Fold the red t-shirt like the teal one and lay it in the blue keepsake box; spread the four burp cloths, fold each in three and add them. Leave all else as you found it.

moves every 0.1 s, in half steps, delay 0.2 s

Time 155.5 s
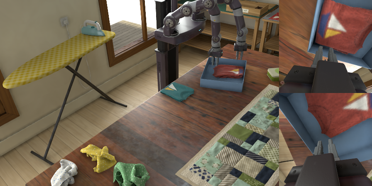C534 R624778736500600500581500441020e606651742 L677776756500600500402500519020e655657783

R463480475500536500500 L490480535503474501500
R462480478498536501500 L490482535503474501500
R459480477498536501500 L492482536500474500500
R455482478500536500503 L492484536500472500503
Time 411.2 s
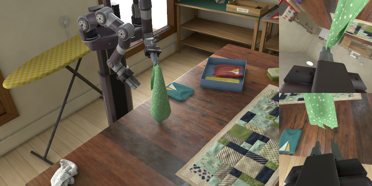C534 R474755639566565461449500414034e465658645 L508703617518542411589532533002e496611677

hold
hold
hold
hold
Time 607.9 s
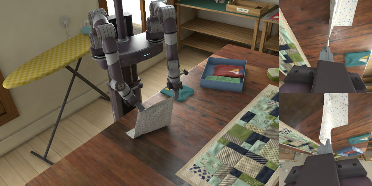C534 R483749569549586515460507591004e446633580 L534749593506600503459500591002e525626613

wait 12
Re500500500 Le503500501
hold
hold
hold
R505504487 L508504488
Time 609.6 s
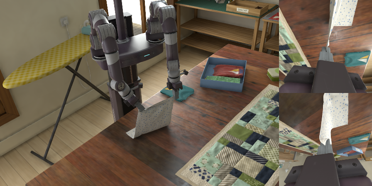C534 R483749569549586515460507591004e446633581 L534749593506600503459500591002e525626613

R509510472501500502500 L515510474
R512514464503500503500 L518514466
R512514464 L519512465
R512512464502500504500 L519512469
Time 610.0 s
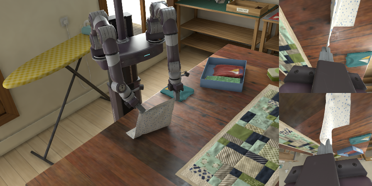C534 R485751565549586517459505591004e448635577 L536751588506600503459500591002e526629611

R510512469 L518510472
R511512471 L516512473
R510512469499500503500 L516512471498500501500
R509512467502500504500 L516512471
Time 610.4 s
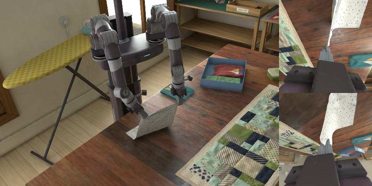C534 R488754558548586518459503591004e450640573 L540754581506600503459500591002e528634608

R510512469502500504500 L516512473
R511512471502500504500 L515512476
R508510474 L514510478498500501500
R504506485 L510506487
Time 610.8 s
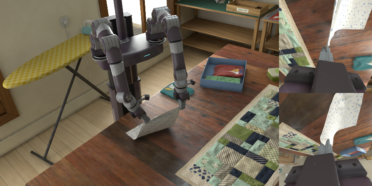C534 R491757551546586520459500591004e451645569 L543757575505600503459500591002e530639606

R499500494
hold
hold
hold
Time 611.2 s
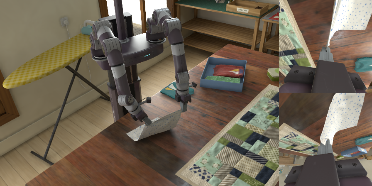C534 R492758549546586520459500591004e452646568 L544758572504600502459500591002e531641605

R496500502 L503498501
R496508502e501512497 L503508503e502512499
R496524502e501526497 L503522503e502526499
R496538502e501542497 L502538504e502542499
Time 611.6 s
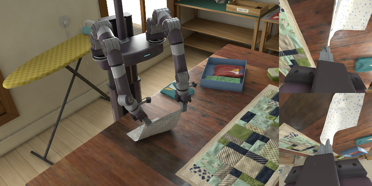C534 R492759549546586520459500591004e452647568 L544759572504600502459500591002e531642605

R496550500e501552497 L502548504e501552497
R496552500e501554497 L502550504e501554497
R497546499e501550497 L503546503e502550499
R496544502e500548500 L503544503e502550499
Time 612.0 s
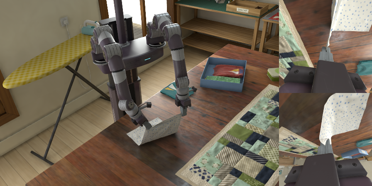C534 R492769549546586520459500591004e452657568 L544769572504600502459500591002e531651605

R496544502e500546500 L502542504e500548500
R496544502e499546498 L502542504e500548500
R496536500e500540500 L502536504e500542500
R496522502e498528501 L502522504e501528502
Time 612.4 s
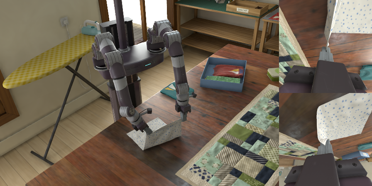C534 R492778549546586520459500591004e452667568 L544778572504600502459500591002e531661605

hold
R496498502
L502498504
hold
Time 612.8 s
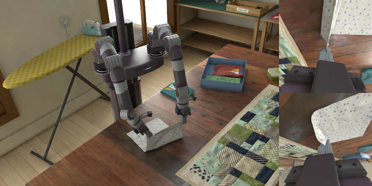C534 R492781549546586520459500591004e452670568 L544781572504600502459500591002e531664606

hold
hold
R503502483 L511502486
R509506467 L519506469500500500500
R514510459 L522510462
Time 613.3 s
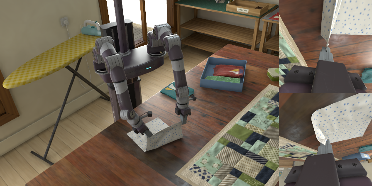C534 R492782549546586520459500591004e452671568 L544782572504600502459500591002e531666605

R514514459499500503500 L520512462499500503500
R511514462 L520512467
R510514465 L519512469
R509514467 L518514472
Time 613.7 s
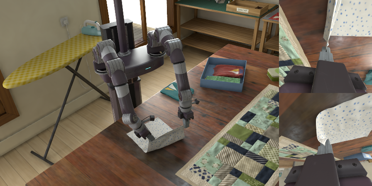C534 R495784542546586521459500591004e453676565 L547784565503600502459500591002e533671603

R508516468 L518516472498500501500
R508518470499498503500 L518518472
R508520470 L516520473
R508524470 L515522476
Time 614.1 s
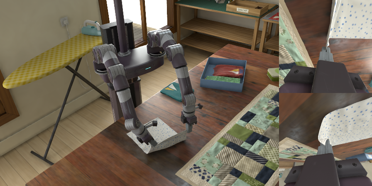C534 R498787535546586521459500591004e454683563 L550787558502600501459499591002e534679602

R507524473 L514522478498502501500
R505524476 L513524481
R504522480 L512522484
R502522484 L512522488
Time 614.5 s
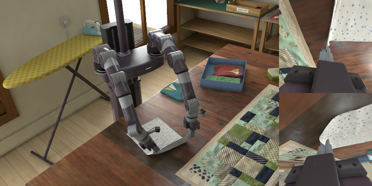C534 R501793528545586522458499591004e455696562 L553793551500600501459500591002e536691601

R502520486 L511520491
R501518488 L509518491
R500514489 L508516494
R497514493 L507516497
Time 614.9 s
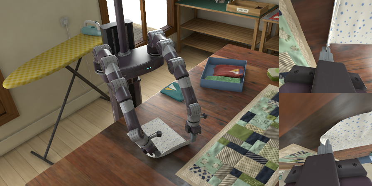C534 R503798525545586522458499591004e455706562 L555798548500600501460500591002e536702602

R496512495e500518500 L506514499
R496506500
R496500500
hold
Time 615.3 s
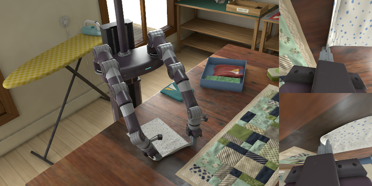C534 R503802523546586521458499591004e455710562 L555802547500600500460500591002e535708602

hold
hold
hold
R496496500
R496494500e502490495 Le504498498
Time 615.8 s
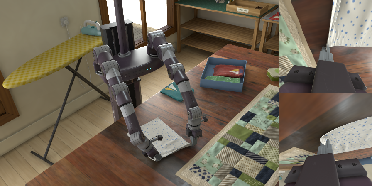C534 R503802523545586522458499591004e455710562 L555802546500600500460500591002e535708602

Re502484490 Le506492493
Re502484490 Le506490493
R495496502e502492495 Le505494496
Re501496497 L504494505e504500498
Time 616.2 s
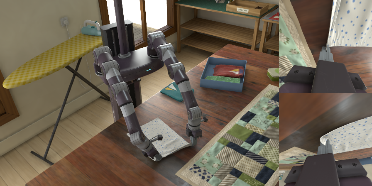C534 R503801523546586521459500591004e456708561 L555802547500600500460500591002e536706601

Le504502498
hold
hold
hold
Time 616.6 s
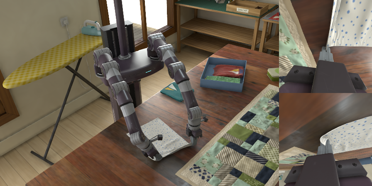C534 R503801523546586521458499591004e456707560 L555802547500600500460500591002e536705601

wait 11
R502494495495496502500 L499498503500500500500
R507492486489492505500
R508492483485490507500
R506492484485490507500
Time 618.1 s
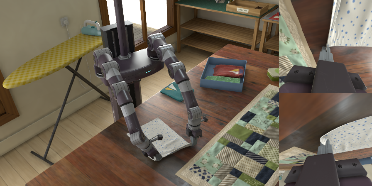C534 R504801522545587521457501590004e457707561 L555802546500600500460500591002e536706601

R506494484485490507500
R507496486484490509500
R507496486484492507500
R509498485480494505500
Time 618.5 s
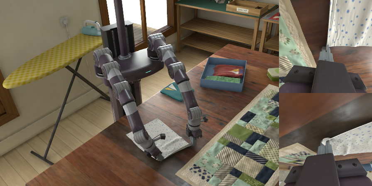C534 R506800519540590515450507586004e459708562 L555802546500600500460500591002e536706601

R507500486479494503500
R508500488480494505500
R508502488480496505500
R508502488480496505500
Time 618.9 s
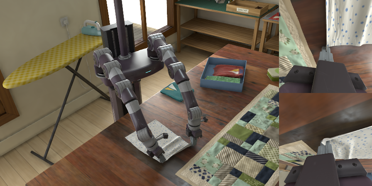C534 R508801516537593506446517582004e461705563 L555802546500600500460500591002e536706601

R503500492486496502500
R499498498
hold
hold
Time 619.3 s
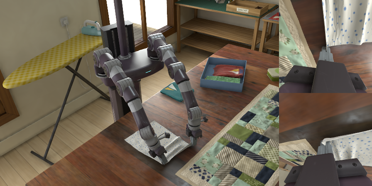C534 R510802514535593497443524579004e463704563 L555802546500600500459500591002e536706601

hold
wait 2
R499496498498500501510 L504498500497500497507
R502496495498500501513 L507500497492500497515
R504498494 L506500493490500498500
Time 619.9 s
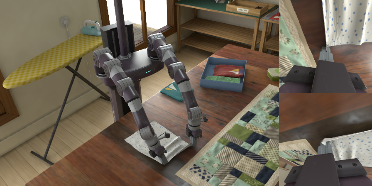C534 R510802514535593497443524579007e463704563 L555802546500600500459500591002e536706601

R505498496500500500509 L504500494490500498524
R505496496 L503498492490500498500
R504496494498500501500 L503496492490500498500
R506496495 L502496495492498497500
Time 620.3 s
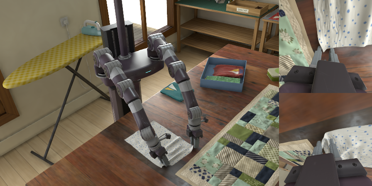C534 R511801511535594497443524579026e463707564 L557802544502600492459508591026e537703601

R507490492 L500492496492496497500
R505486496 L498486496492496497500
R503484497 L498484496493496499500
R501482497493502508500 L497482499496494500500
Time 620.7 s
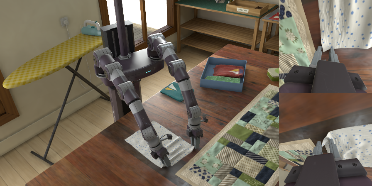C534 R513800510535594496443524579026e463711564 L557801543505599487458514590026e536700601

R498480501486502513503 L498482501498492501503
R499476503481504517500 L495480504500492500500
R500476504481504517500 L494478507501492502503
R502474504481502517500 L494476507499492503500
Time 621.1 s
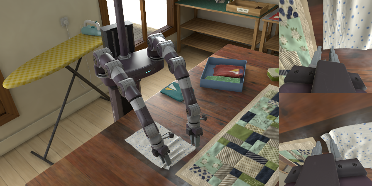C534 R513797509527595488442526577029e467702565 L557798542505599485453516587029e536696600

R500474504483502516500 L494476507501492502500
R497472508490500511500 L493472508503490501500
R494472511497496508505 L492470510505490502504
R488472516502496505500 L490470513506490504500
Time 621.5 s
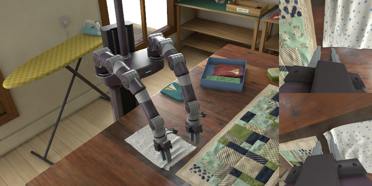C534 R513792509517596477440529575029e471693567 L555793543505599486448515584030e536690600

R485474520504496505500 L490470513506490504500
R489484514 L494480511503492503500
L498490505
hold
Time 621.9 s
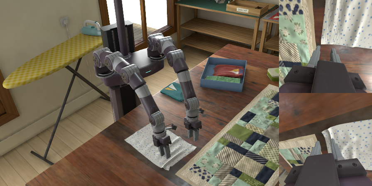C534 R511787512515597479437526573034e471686568 L554788545504599490442511581034e535685600

hold
hold
R499496503
hold
